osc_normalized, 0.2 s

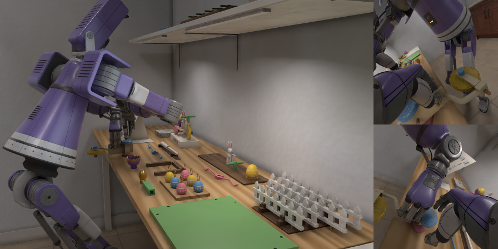R 391 133 116, 1 0 -100, 72 69 0, 65, tips 15 7 124, 24 87 125, 6 87 125, -10 40 66. L 343 194 60, -15 -10 -98, 55 81 -17, 2, tips 16 -40 124, 21 -58 127, 4 -55 125, -12 -52 121. Base. Camera -693 -1309 476, 72 68 -17, 69 -73 0

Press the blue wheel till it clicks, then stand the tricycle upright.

[-0.101, -0.259, 0.059, 0.009, -0.009, 0.000, -0.35, 0.000, 0.000, 0.000, 0.000, 0.000, 0.000, 0.000, 0.000, 0.000, 0.000, 0.000, 0.000, -0.002, -0.001, 0.005, 0.000, 0.000, 0.000, 1.00, 0.000, 0.000, 0.000, 0.000, 0.000, 0.000, 0.000, 0.000, 0.000, 0.000, 0.000, 0.000, 0.000, 0.000, 0.000]
